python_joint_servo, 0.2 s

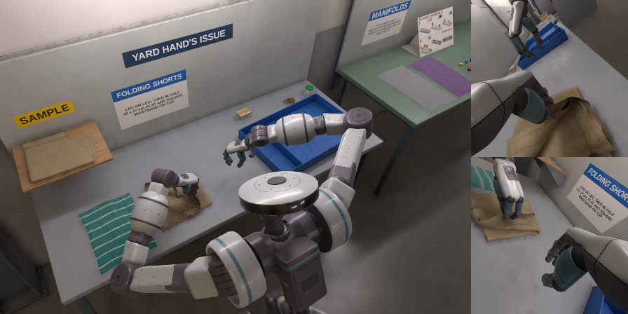R joints 141 60 -122 120 -107 41 -147, 675 -194 944, 0 0 -100, 82 57 0, 30, tips 21 33 153, 30 83 155, 6 84 154. L joints 73 39 -43 110 77 -75 -28, 669 69 877, 6 -5 -100, -20 98 -6, 0, tips 22 -51 154, 31 -66 155, 5 -62 154. Torso joints 407. Base. Camera -363 493 2328, 57 -38 -73, -53 -85 2
right.servo_j([2.467, 1.054, -2.126, 2.103, -1.871, 0.711, -2.558])
right.gripper.move(0.030)
right.move_thumb(0.021, 0.033, 0.153)
right.move_index(0.030, 0.083, 0.155)
right.move_middle(0.006, 0.084, 0.154)
left.servo_j([1.273, 0.687, -0.749, 1.919, 1.340, -1.302, -0.496])
left.gripper.move(0.000)
left.move_thumb(0.022, -0.051, 0.154)
left.move_index(0.031, -0.066, 0.155)
left.move_middle(0.005, -0.062, 0.154)
torso.move(0.407)
base.move(0.000, 0.000, 0.000)

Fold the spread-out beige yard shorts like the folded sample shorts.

right.move_thumb(0.021, 0.034, 0.153)
left.servo_j([1.281, 0.697, -0.774, 1.975, 1.276, -1.274, -0.467])
left.move_thumb(0.024, -0.075, 0.144)
left.move_index(0.029, -0.049, 0.148)
left.move_middle(0.006, -0.056, 0.151)
